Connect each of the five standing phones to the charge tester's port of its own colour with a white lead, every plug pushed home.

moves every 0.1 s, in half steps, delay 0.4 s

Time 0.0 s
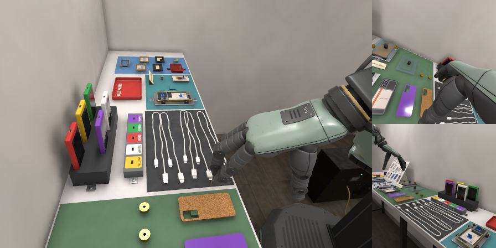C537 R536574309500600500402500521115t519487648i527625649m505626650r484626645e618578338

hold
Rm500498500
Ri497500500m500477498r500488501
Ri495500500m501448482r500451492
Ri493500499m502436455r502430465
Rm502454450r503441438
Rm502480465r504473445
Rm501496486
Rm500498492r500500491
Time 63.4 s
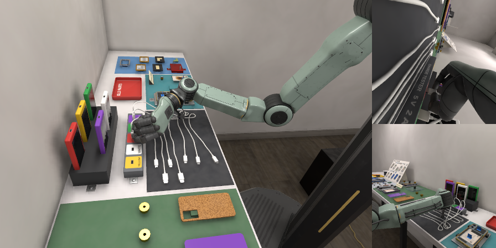C537 R464620389409537480517490402001t520541629i525570632m508554576r486551568e592605417

R500502503488500498500
R500504503
R502506501497500500500
R500508500
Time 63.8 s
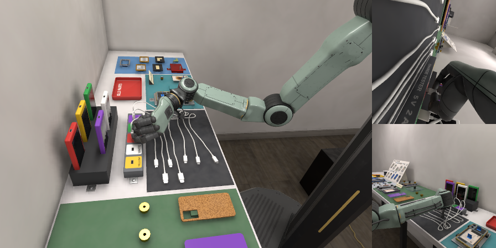C537 R464620389409537480517489402001t520541629i525570632m508554576r486551568e592605418

R500510500
R500510500
R500512500
hold
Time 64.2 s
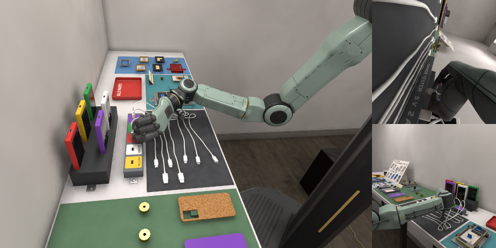C537 R464620389409536478517485403001t520541629i525570632m508554576r486551568e592605418

R499512502
R500512500
hold
hold
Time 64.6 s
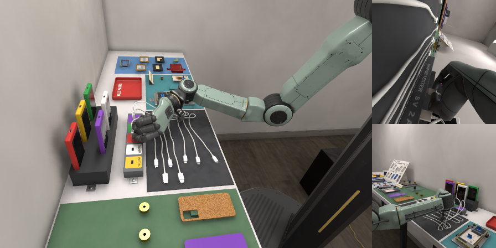C537 R464620389409536478517485403001t520541629i525570632m508554576r486551568e592605418

hold
hold
R497510500
R497512500
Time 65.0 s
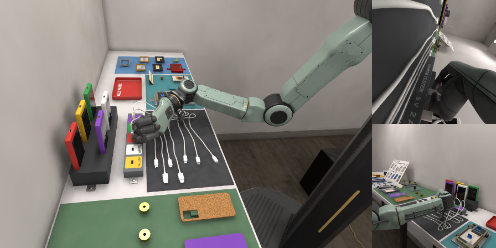C537 R464620389409536478517485403001t519541629i525570632m508554576r486551568e593605418

hold
R498514499
R498516499
hold
hold
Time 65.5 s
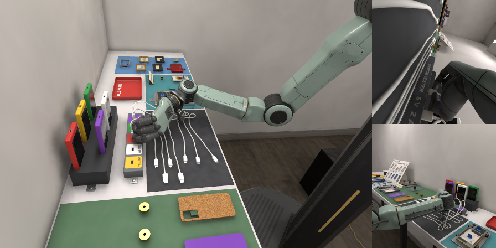C537 R464620389409536478517484403001t519541629i525570632m508554576r486551568e592605418

R497512500
hold
hold
hold
hold
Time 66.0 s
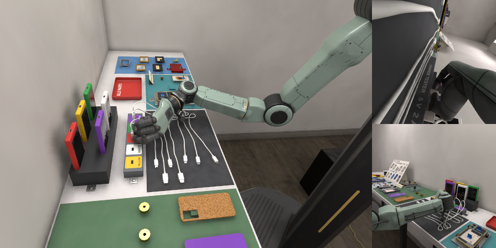C537 R464622389409536478517484403001t518541629i525570632m508554576r486551568e593605418

hold
hold
hold
hold
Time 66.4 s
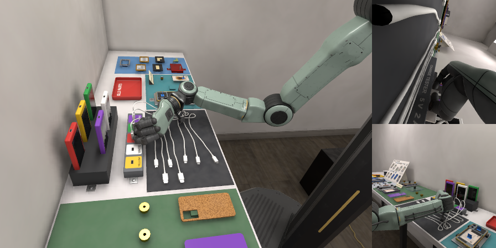C537 R464622389409536478517484403001t519541629i525570632m508554576r486551568e593605418

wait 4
Rt507526485i505474482
Rt505518490i503482488m500499504r501499503
Rt504505497i500496495m500500507r501497508
Rt503498500i499504498m500499512r500499509
Rt504497500r500499507
Ri500504499m500499505r500500505
Rt502497500i500502500m500500502r500499503
hold
Rt501498501
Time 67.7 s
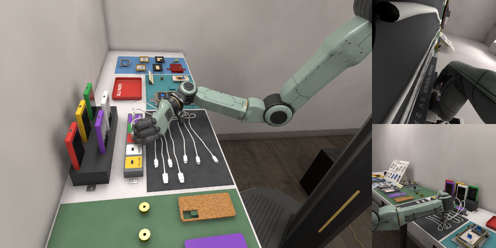C537 R464623390410536478517484403003t521540628i524573630m508552588r486549577e593605418

Ri500499500
R500500500
R502492501502500501500
R503484500505500504500
R498476499509502505500t500501500
R493474496511504506500t499501500
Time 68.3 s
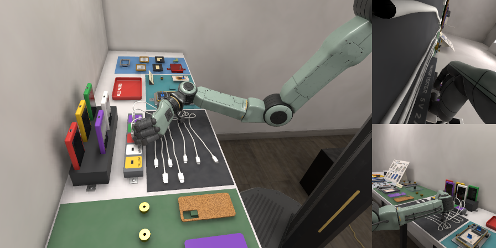C537 R464623389409536478517485403005t522538629i524574630m508552589r486548580e593605418

R488478495507502504500
R487488497504500501500
R492494501502500501500
hold
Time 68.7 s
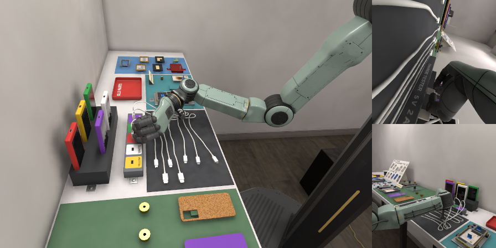C537 R463618389408535482516491402006t523538629i524574630m508552589r486548580e593605417

hold
hold
Rt500502500i500498501
Rt500505500i500496501
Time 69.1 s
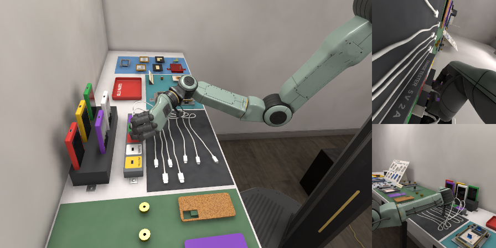C537 R461616389408534483516493402005t522538629i524574630m508552589r486548580e592605417

Ri500495500
Rt500504500i501494500
Rt500503500i501494500
Rt500503500i501495500
Rt500504499i501495499
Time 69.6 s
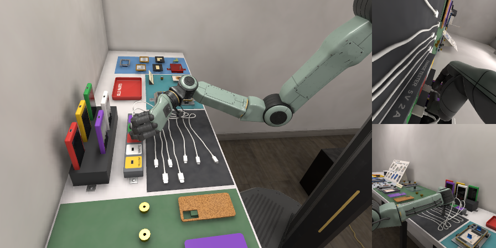C537 R461616389408534483516493402001t522541629i524571631m508552589r486548580e592605417

Rt500504500i501495499
Rt500505499i501495498
Rt500505499i500498499
Rt501508495i501492495m500500499r500500499
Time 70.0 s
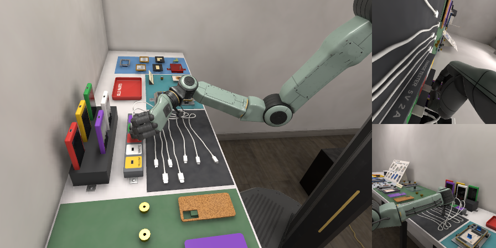C537 R462616389408534482516493402000t522545629i525564631m508552589r486548580e592605417

Rt502519488i503482487m500500496r500500497
Rt504527480i506474479r500500496
Rt505527481i506475480m500500496
R500502500m500500496r500500497
R500506500t505527481m500500496r500500497
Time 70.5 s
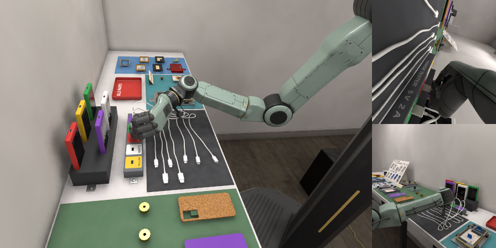C537 R462616389408534482516493402000t523548629i525562630m508552589r486548579e592605417

R500508500m500500496r500500497
R501510498m500500496r500501497
R501512498m500500496r500501497
R500512500m500500497r500501497
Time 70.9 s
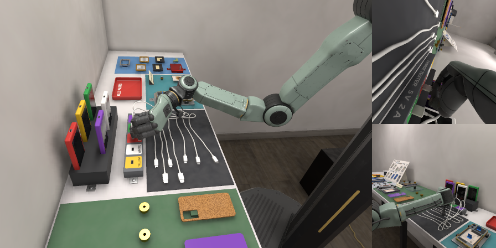C537 R461616389408534482516493402000t522549628i526561629m508553583r486548575e592605417

Rm500501497r500501497
hold
R500510500r500501498
Rr500502499
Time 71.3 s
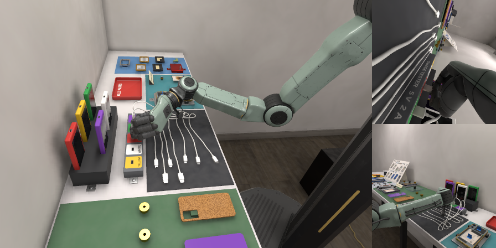C537 R462617389408534482516493402000t521550628i526561629m508553578r486549571e592605417

R499510502
hold
R500510500
R500506500
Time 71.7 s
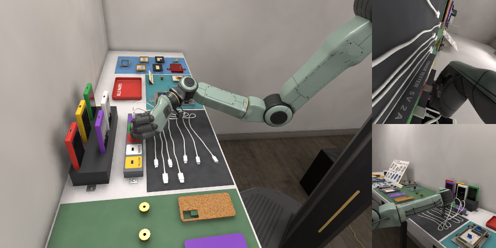C537 R462617389408534482516493402000t521550628i526561629m508554576r486551568e592605417

R500502500
hold
hold
hold
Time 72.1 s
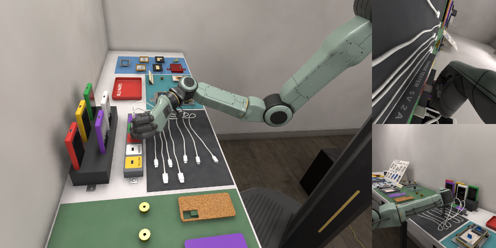C537 R462617389408534483516493402000t521550628i526561629m508554576r486552568e592605417

Rt506525483i506476482
Rt504514490i503487490m500500502r500498503
Rt502496499i500505498m500499505r500497508
Rt501486501i498516501m499500509r500498507
Rt501484502i497518502r500499507
Rt501486502i497516502m500500504r500499506
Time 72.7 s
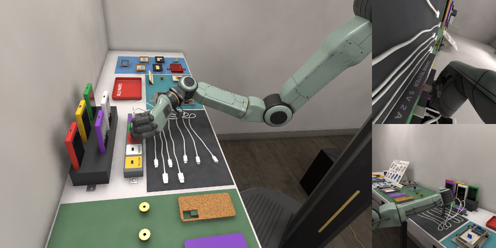C537 R461617389408534482516493402000t521550628i526561629m508554576r486552568e592605417

Rt500495501i499505501m500500503r500499504
Ri500499500m500499505
hold
Rm500500502
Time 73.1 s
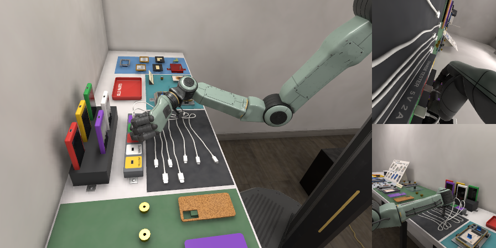C537 R461617389408534482516493402011t522535628i523579630m508553585r486549578e592605417

R502498501
R503498500t501499500
R508498499
R517496501
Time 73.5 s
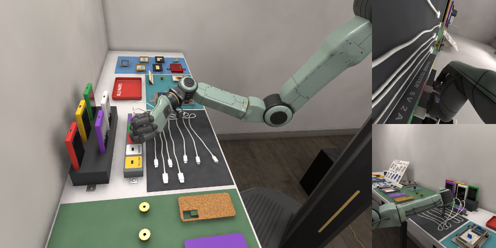C537 R461617389408534482516493402011t522535629i523578631m508552589r486548580e592605417

R527492502
R537480502t499501500
R546470501498504496500
R555458499491512485500
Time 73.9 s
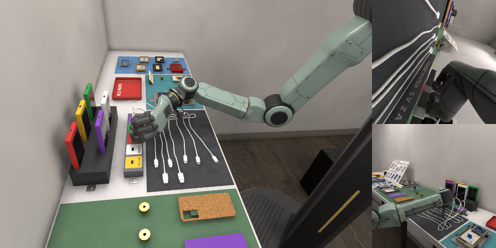C537 R463617389408534483516493402012t523534629i523578631m508552589r486548580e594605417

R556456494483520473500
R543464491480526468500
R530474489478528467500
R525482485476530463500
